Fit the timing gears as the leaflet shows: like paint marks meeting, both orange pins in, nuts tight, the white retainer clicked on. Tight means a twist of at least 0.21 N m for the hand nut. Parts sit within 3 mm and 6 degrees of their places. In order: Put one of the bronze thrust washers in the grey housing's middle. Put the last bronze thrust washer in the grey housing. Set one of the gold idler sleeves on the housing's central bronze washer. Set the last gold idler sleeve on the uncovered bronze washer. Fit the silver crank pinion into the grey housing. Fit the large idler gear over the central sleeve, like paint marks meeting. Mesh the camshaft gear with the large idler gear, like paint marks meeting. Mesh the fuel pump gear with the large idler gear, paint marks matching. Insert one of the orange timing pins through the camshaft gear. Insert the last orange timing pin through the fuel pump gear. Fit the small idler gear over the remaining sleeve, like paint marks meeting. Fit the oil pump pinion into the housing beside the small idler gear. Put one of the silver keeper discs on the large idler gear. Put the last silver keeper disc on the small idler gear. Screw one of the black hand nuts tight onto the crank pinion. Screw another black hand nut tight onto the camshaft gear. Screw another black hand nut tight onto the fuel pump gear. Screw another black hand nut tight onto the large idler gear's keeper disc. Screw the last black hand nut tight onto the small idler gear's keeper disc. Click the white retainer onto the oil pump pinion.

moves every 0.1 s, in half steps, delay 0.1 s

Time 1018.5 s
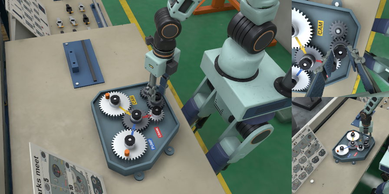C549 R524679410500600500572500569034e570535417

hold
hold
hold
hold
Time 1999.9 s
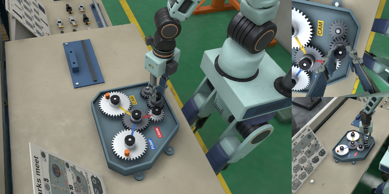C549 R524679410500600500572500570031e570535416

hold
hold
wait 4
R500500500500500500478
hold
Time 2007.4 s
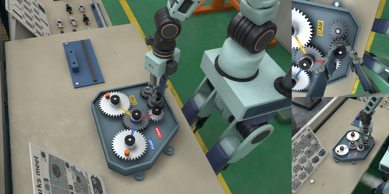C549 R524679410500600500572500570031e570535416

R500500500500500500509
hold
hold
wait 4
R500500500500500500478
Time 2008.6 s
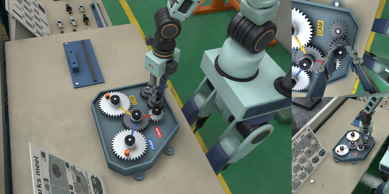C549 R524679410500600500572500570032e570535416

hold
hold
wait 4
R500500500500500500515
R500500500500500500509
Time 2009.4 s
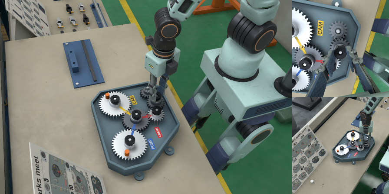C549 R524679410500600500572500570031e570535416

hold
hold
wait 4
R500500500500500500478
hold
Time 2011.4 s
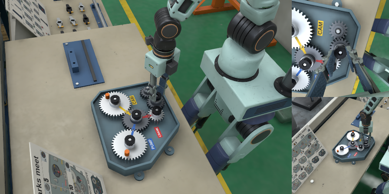C549 R524679410500600500572500570033e570535416

hold
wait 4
R500500500500500500478
hold
hold
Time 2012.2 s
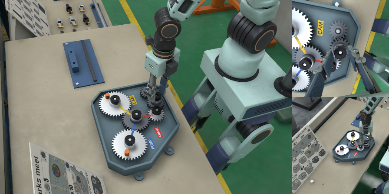C549 R524679410500600500572500570039e570535416

hold
hold
hold
hold
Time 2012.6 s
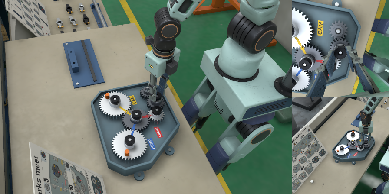C549 R524679410500600500572500570031e570535416

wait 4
R500500500500500500514
R500500500500500500509
hold
hold
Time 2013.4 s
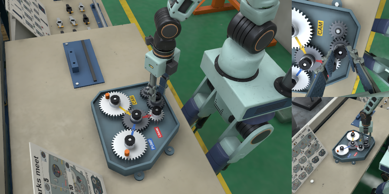C549 R524679410500600500572500570039e570535416

hold
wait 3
R500500500500500500478
hold
hold
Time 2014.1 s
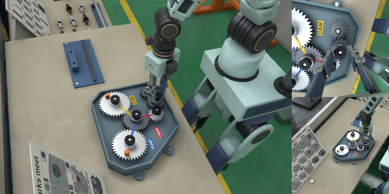C549 R524679410500600500572500570035e570535416

hold
hold
hold
hold
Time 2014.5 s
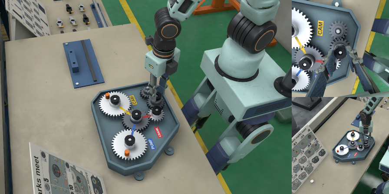C549 R524679410500600500572500570031e570535416

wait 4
R500500500500500500515
R500500500500500500509
hold
hold
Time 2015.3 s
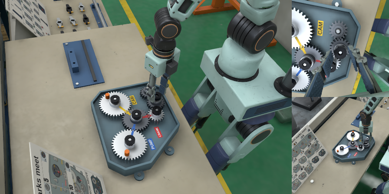C549 R524679410500600500572500570041e570535416

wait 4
R500500500500500500478
hold
hold
hold
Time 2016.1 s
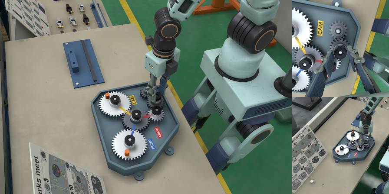C549 R524679410500600500572500570033e570535416

hold
hold
hold
hold
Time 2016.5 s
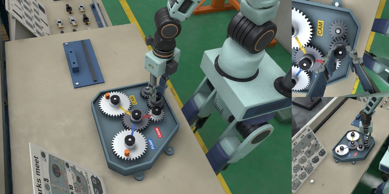C549 R524679410500600500572500570031e570535416

hold
hold
hold
R500500500500500500515
R500500500500500500509
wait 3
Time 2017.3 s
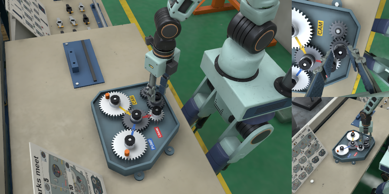C549 R524679410500600500572500570041e570535416

hold
hold
hold
R500500500500500500478
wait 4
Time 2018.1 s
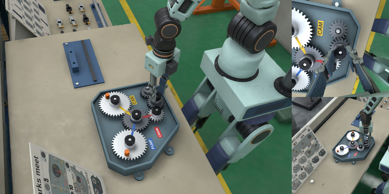C549 R524679410500600500572500570032e570535416

hold
hold
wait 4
R500500500500500500515
R500500500500500500509
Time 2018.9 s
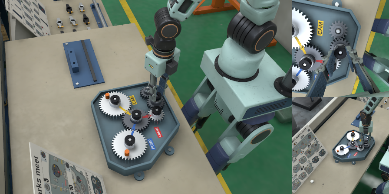C549 R524679410500600500572500570031e570535416

hold
hold
hold
hold
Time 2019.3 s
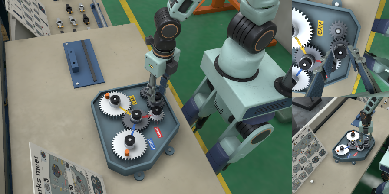C549 R524679410500600500572500570040e570535416

hold
hold
R500500500500500500478
hold
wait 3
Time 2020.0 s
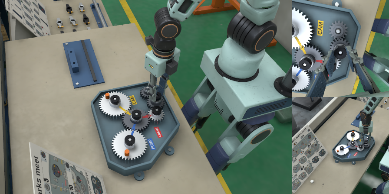C549 R524679410500600500572500570032e570535416

hold
hold
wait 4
R500500500500500500514
R500500500500500500509
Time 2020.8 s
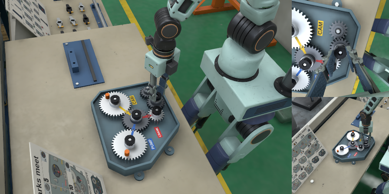C549 R524679410500600500572500570031e570535416

hold
hold
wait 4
R500500500500500500478
hold
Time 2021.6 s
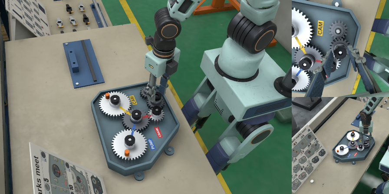C549 R524679410500600500572500570040e570535416

hold
hold
hold
hold
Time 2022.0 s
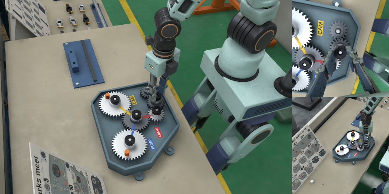C549 R524679410500600500572500570032e570535416

hold
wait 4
R500500500500500500514
R500500500500500500509
hold
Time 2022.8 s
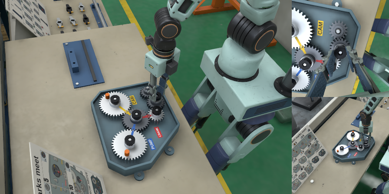C549 R524679410500600500572500570032e570535416

hold
hold
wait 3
R500500500500500500478
hold
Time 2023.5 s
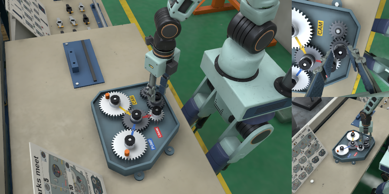C549 R524679410500600500572500570040e570535416

hold
hold
hold
hold
